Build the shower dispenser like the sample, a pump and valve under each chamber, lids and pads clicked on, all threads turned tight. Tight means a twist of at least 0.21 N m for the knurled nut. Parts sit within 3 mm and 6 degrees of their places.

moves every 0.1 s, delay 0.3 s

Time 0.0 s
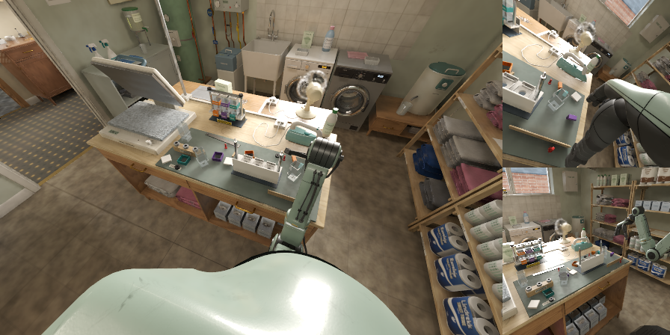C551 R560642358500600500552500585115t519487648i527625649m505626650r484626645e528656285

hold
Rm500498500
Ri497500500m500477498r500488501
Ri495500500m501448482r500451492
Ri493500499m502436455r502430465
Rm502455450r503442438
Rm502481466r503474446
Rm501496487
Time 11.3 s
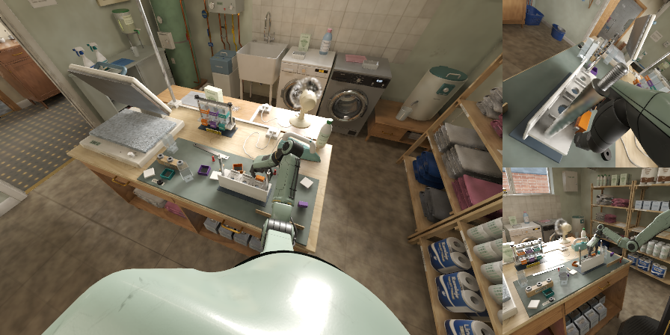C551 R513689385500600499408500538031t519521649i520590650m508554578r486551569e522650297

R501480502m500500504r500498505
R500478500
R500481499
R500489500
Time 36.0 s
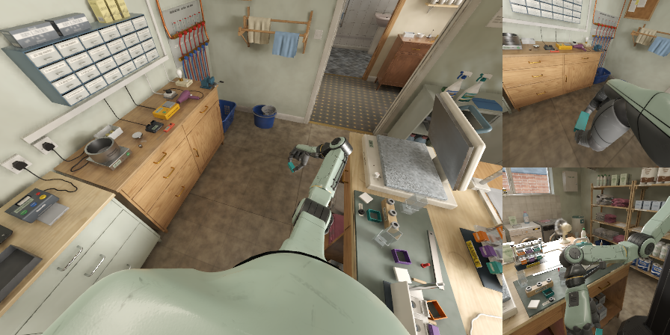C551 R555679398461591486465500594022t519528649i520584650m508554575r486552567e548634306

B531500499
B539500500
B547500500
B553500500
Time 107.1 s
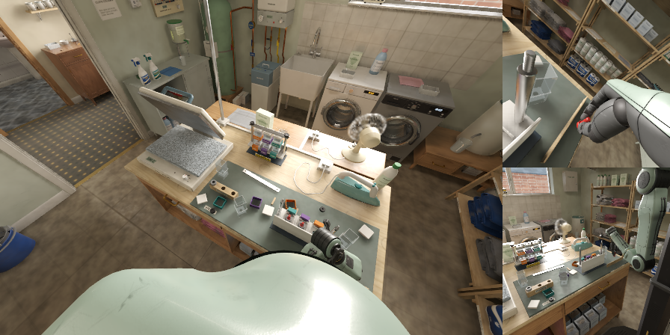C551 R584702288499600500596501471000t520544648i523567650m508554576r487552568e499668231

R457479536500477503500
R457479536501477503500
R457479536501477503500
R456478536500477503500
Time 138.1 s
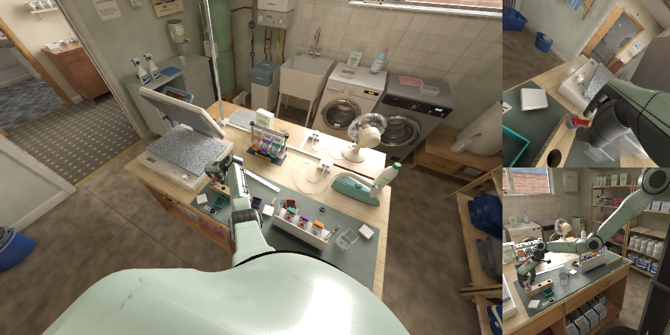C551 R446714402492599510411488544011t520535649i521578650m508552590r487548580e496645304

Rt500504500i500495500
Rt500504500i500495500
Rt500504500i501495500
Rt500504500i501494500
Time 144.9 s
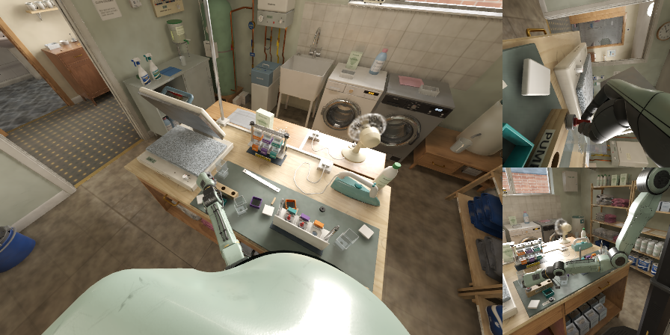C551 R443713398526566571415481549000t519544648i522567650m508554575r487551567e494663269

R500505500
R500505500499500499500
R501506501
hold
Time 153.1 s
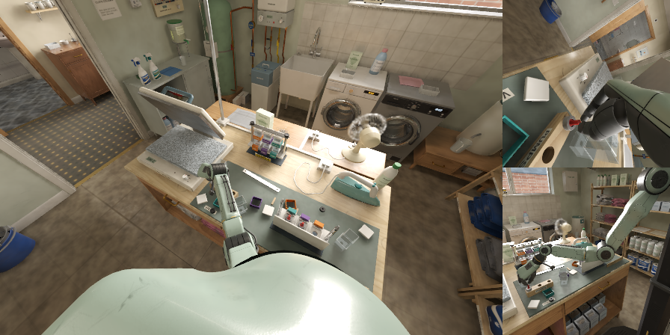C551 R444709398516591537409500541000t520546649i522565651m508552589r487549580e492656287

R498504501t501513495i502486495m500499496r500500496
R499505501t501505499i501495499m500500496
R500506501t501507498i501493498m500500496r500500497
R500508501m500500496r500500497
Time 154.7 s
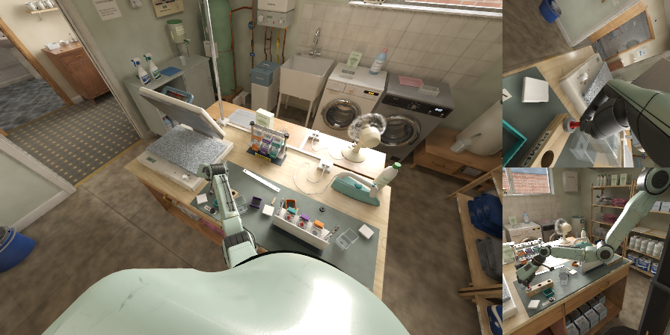C551 R442710398517591537409500541000t516548648i523561650m508552583r487549574e491655287

R500495500m500500502r500500501
Rm500500502r500499502
Rt503505499i500499500m500500502r500499502
Rm500500502r500500502
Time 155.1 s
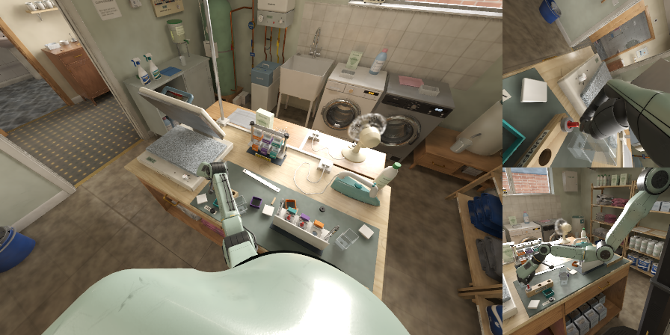C551 R443707399516591537409500541000t517548649i523561650m508552584r487549574e491655288

Rt503507499i501496499m500500502
Rt504512496i502488496m500500499r500500499
Rt503505499i501495499m500500496r500500497
Rt502501500i500499500m500500497
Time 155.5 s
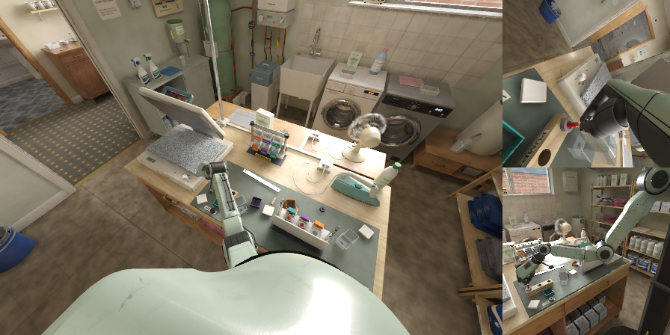C551 R443707398516591537409500541000t517549649i522563651m508552587r487549577e491655288

R500504500t502497500i499504501m500500499r500500499
R501509500500501499500t502486500i498516502m500500503r500500502
R501510499t502476500i498524500m500500505r500500505
R501508500t501477500i498523499m500500505
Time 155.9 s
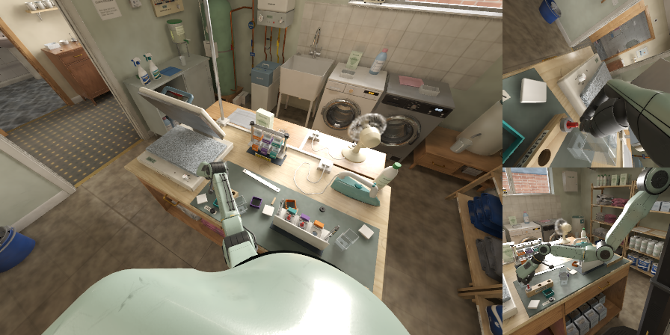C551 R443708398516591537409500541000t517548649i522564651m508552584r487549574e491655288

R501505500t500486499
Ri499506499
hold
hold
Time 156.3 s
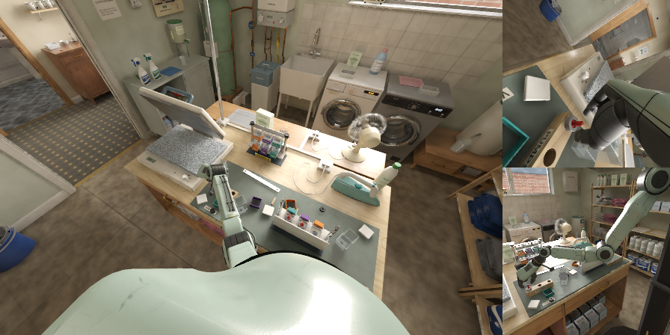C551 R443712398518591537409501542028t519523649i520589651m508552589r487549579e491655288

Rt501501501i500499500
hold
Rt500501500
hold
hold
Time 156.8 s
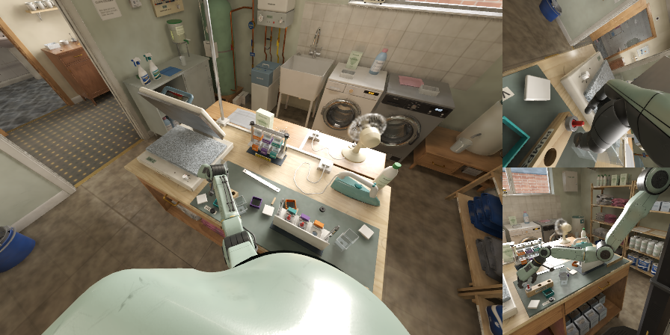C551 R443712398518591537409500542029t520523649i520590650m508552589r487549579e491655288

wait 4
R501507499
R501513498500500501500
R501514498
R501512500
R500510500
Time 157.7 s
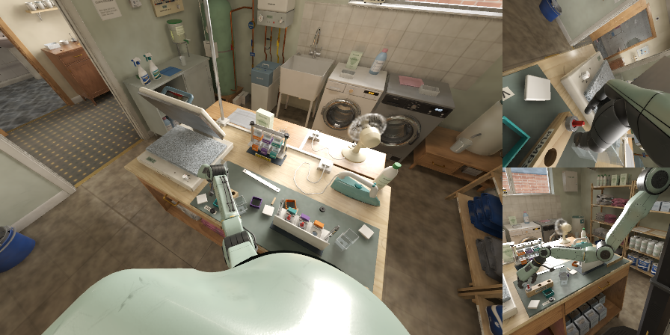C551 R443713398518591537409500542029t519523649i520589650m508552589r487549579e491655288

R500506500
R500503500
hold
hold
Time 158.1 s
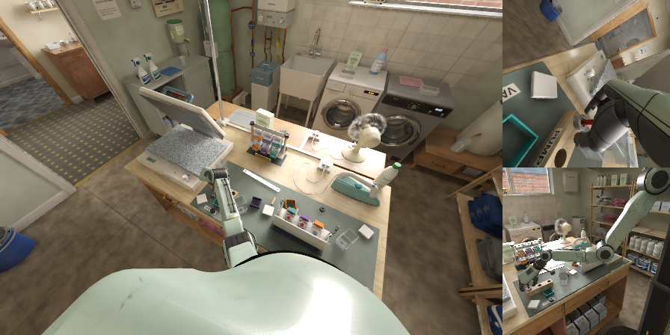C551 R443719398517591537409500542029t519523649i520589650m508552589r487549579e491655288

Rt500501500i500498500
Rt500505500i500494500
hold
Rt500504500i500494500
Rt500504500i500494500
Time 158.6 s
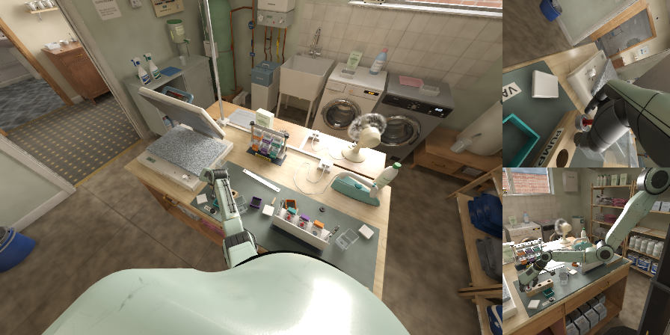C551 R443719398517591537409500542028t519523649i520588650m508552589r487549579e491655288

Rt500504500i501494500
Rt500504500i501494500
Rt500502499i500496499
Rt500508498i501490497m500500498r500500498
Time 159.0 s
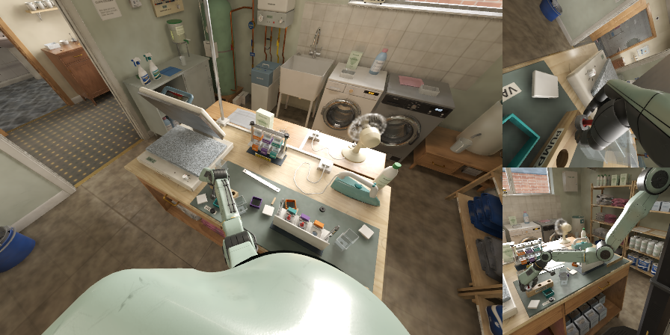C551 R443719398517591537409500542018t520529649i520580650m508552589r487549579e491655288

Rt501515496i502484495m500500496r500500496
Rt502518496i503482495
R500496499m500500496r500500497
R500491499t501512498i502488497m500500496r500500497
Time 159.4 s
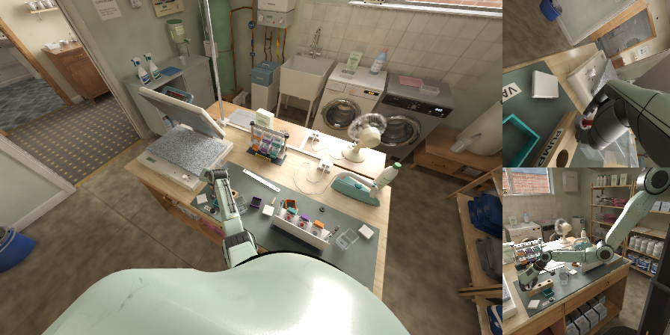C551 R443719398517591537409500542016t519530648i520578650m508552587r487549577e491655288

R500487500t501507499i501493499m500500496r500500497
R501486500i501493498m500500496r500501497
R501487500m500500496r500501497
R500490500i501492498m500500496r500501497
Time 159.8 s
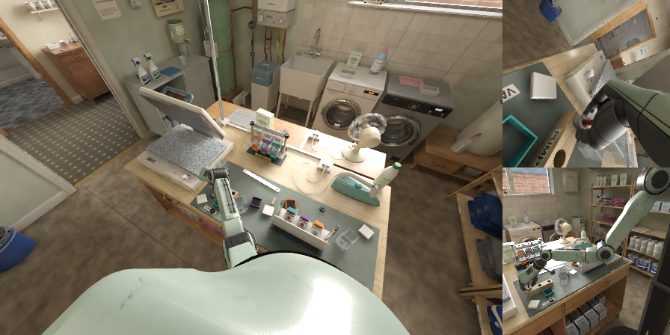C551 R443716398517591537409500542016t519530649i521578650m508552582r487549573e491656287

R500495500
Rm500501498r500501498
hold
hold
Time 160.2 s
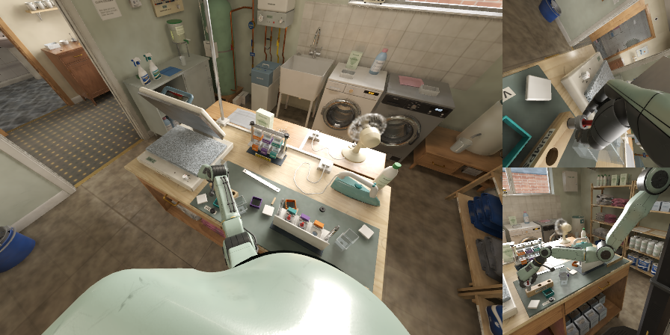C551 R443712398517591537409500542017t520530649i521578650m508552578r487550570e492656287

hold
R502489499
R506480497
R517478491t502509498m500501499r500501499
R530482484500501500500t501511498i501490498
R542485481500503500500t501513497i501488497
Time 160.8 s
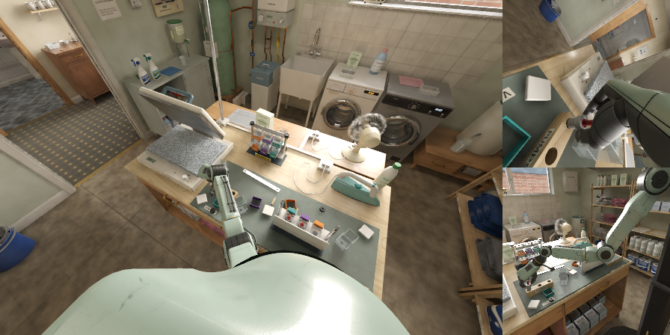C551 R444708398517591537409500542017t520530649i521578650m508553576r487551568e492656286

R550489479500503500500t501514497i502486496
R555491480500503500500t502516496i503484495
R557491481499503499500t502517496i503483495
R557491482499503499500
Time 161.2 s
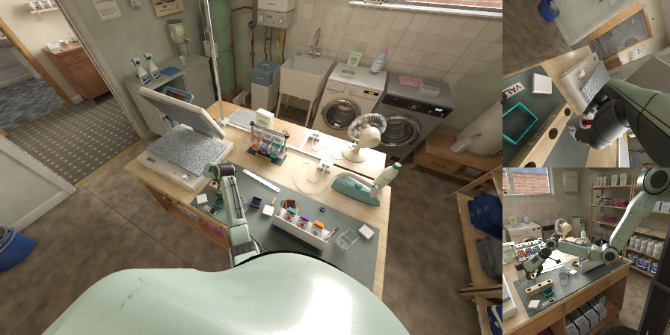C551 R456702392517591537410499544017t520531649i520579650m508554576r487552567e497660279

R558491483499503499500
R558491484499503499500
R558491484499504499500
R558492483500504499500
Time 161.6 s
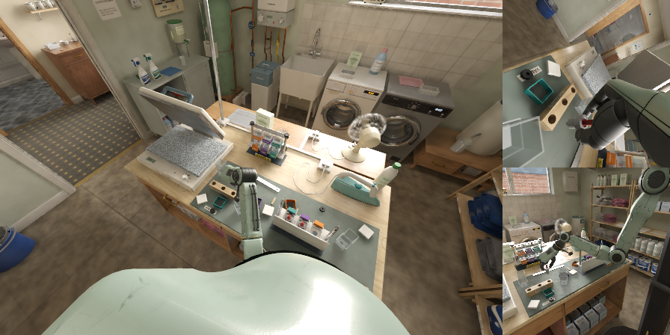C551 R483697382519591536412499548017t520531649i521578650m508554576r487552567e507665267

R558492482500503499500
R558491481499503500500
R557491480499503500500
R556492478499503499500
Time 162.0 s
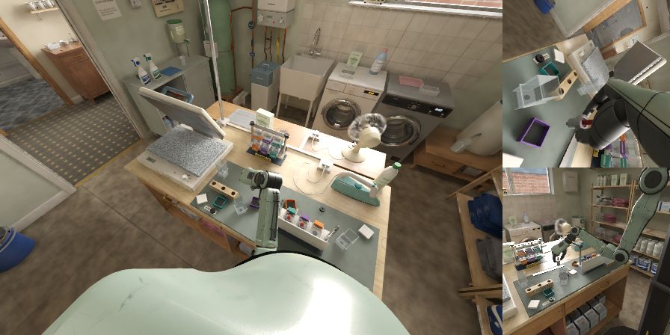C551 R508693375521591536415499552017t520531649i521578650m508554576r487552567e512666262

R555492475499504499500
R554494472499504499500
R552497469499503499500
R550500465499503499500
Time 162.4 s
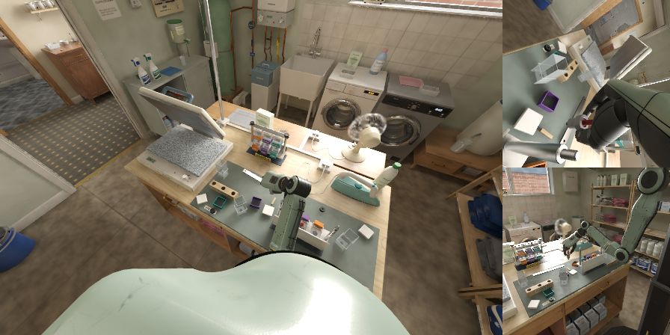C551 R533689366522591535417499556017t520531649i521578650m508554576r487552567e517666259

R547503461499503499500
R543506457500503499500
R539509455499504500500
R532513456499503500500
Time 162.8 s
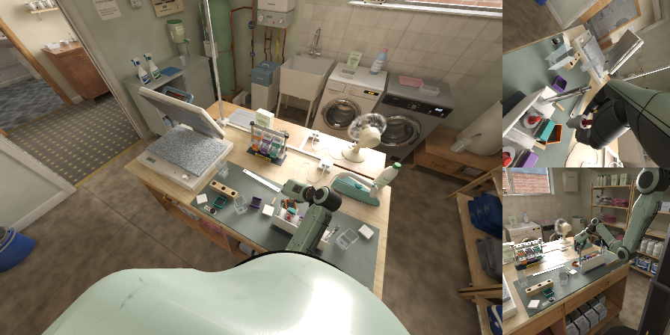C551 R555688351523591533419499559017t520531649i521578650m508554576r487552567e520667255

R526516459499502499500
R519519466499502499500
R513519474
R508517483
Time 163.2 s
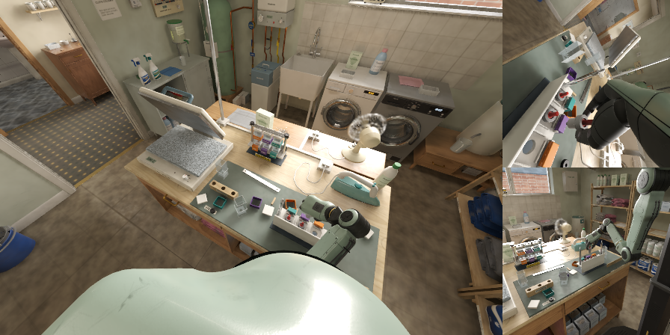C551 R570691335524591533422498562017t520531649i521578650m508554576r487552567e520667250

R505513490499501500500
R503507495t503515496i502486496
Rt502510498i500492498
R500500500t502508499i500494499
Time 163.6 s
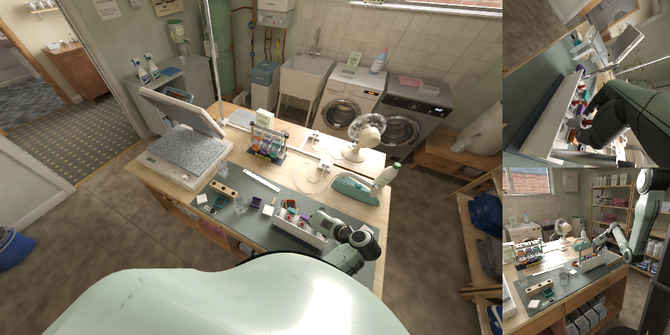C551 R576699323525591533423499563017t520531649i521578650m508554576r487552567e517668246

hold
Ri501492498
Rt500507498
hold
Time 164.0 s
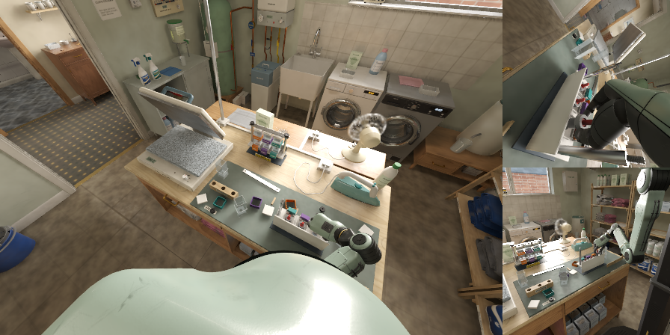C551 R577701322525591532423499564017t521531649i520579650m508554576r487552567e517668246

hold
R501504501500500499500
R502508501500500498500
R501509500
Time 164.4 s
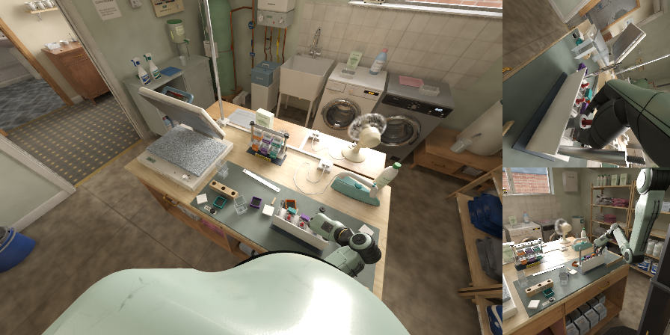C551 R577701322525591532423499564017t521530649i520579650m508554576r487552567e517668246

R500508500
R500508500
R500508500
R500509500
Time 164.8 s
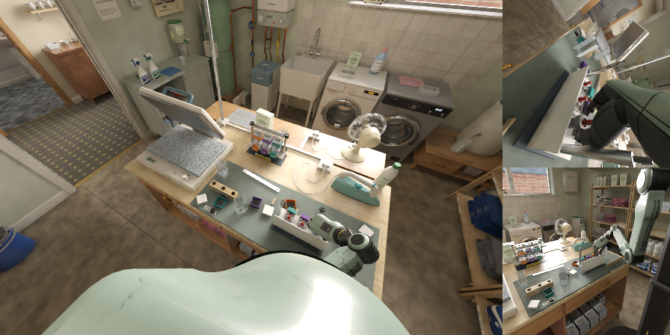C551 R577703322527591532423501564017t521530648i520579650m508554576r487552567e516668245

R499511500
R499510500
R500507500
R500504500
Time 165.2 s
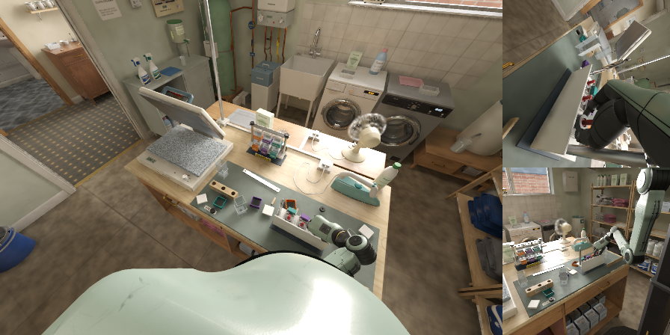C551 R577708322527591532423500564017t521530648i520579650m508554576r487552567e515668245

hold
R500501500
hold
Rt499508498
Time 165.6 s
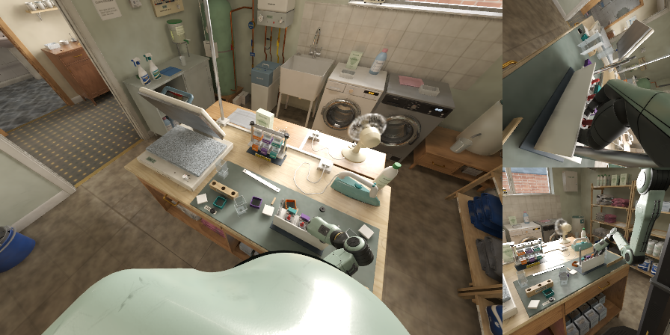C551 R577711322527591532423500564017t521530648i520578650m508554576r487552567e515668245

Rt499510498i501491498
Rt499509498i501492498
Rt500511498i501490498
Rt500509498i501492498
R500500500t500503500i500497500
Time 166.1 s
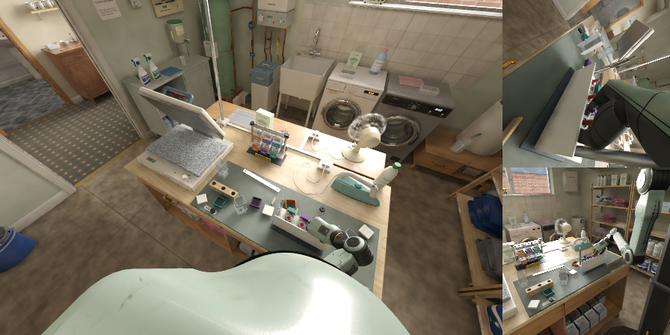C551 R577711322527591532423500564017t520530648i520578650m508554576r487552567e515668245

Rt500499500i500501500
R500499500
Rt500499500i500501500
R500500500i500502500
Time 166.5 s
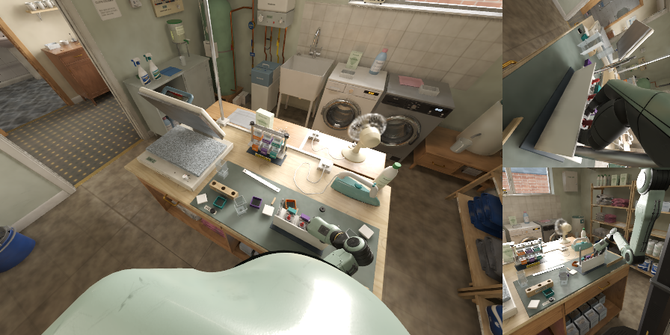C551 R577711322527591532423500564018t520529649i520578650m508554575r487552567e515668245

R500499500t500497500i499504500
R500491500t500496500i499506500
R500481500i499506500
R500473500t500499500m500499505r500498504
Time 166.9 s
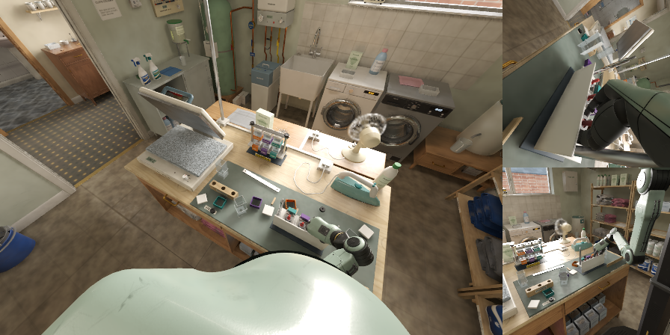C551 R577710322527591532423500564021t520527649i520580650m508554576r487552567e515668245

R500467500t500501500m500499507r500499506
R500461501m500500507r500499506
R500458501m499500507r500499507
R501461500m499499506
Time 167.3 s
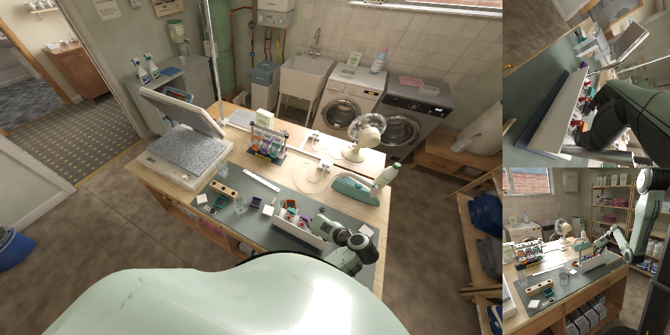C551 R577699322527591532423501564026t519525649i519586650m508553580r487550571e517668246

R501467500m500499505r500498505
R500474500
R500482500m500500502
R500490500
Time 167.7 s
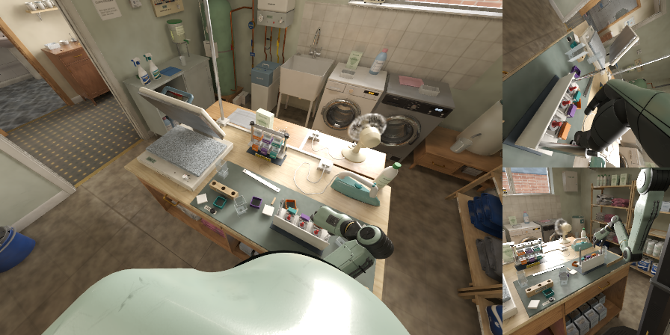C551 R577682322527591532423501564025t520525649i519587650m508552588r487549578e522667249

hold
hold
hold
hold
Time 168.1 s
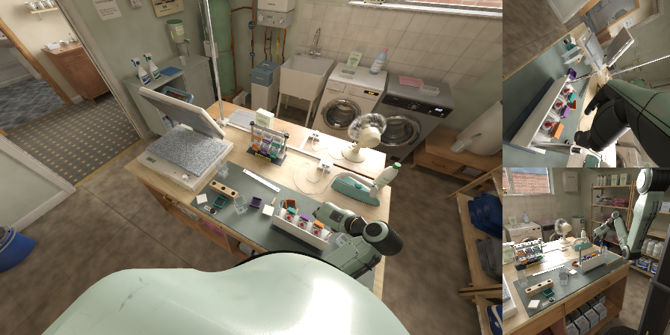C551 R577677322527591532423501564025t520525649i519587650m508552589r487548580e525667250

Ri500501500
Rt518507501i500513500m500502504r500500502
Rt548531491i501540495m498514538r500499518
Rt561555473i507566481m496565561r496530556
Rt542571454i511562472m498617533r492592555
Rt500571447i510537477m500613490r492616519
Rt484546464i508515488r495592478
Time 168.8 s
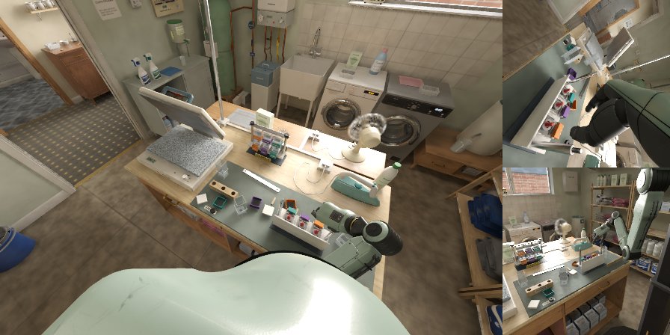C551 R577677322527591532423501564025t542535649i519604650m507553602r487547585e525667250

Rt489518486i505507493m501513490r499530484
Rt497500501i499491508m500490508r500505495
Rt498482512i490456528m499442525r501472517
Rt486466516i489416531m500393500r504421514
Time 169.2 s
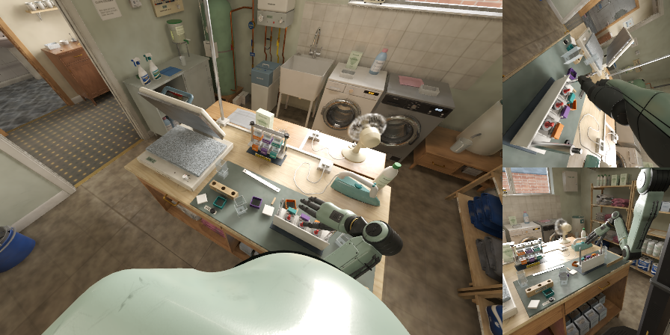C551 R577677322527591532423501564034t573621590i532667622m505680625r478667624e525667250

Rt472452509i494407516m502396460r508391474
Rt462452495i500438501m503439441r507418443
Rt473468491i502474496m502482461r504466448
Rt485482495i500496499
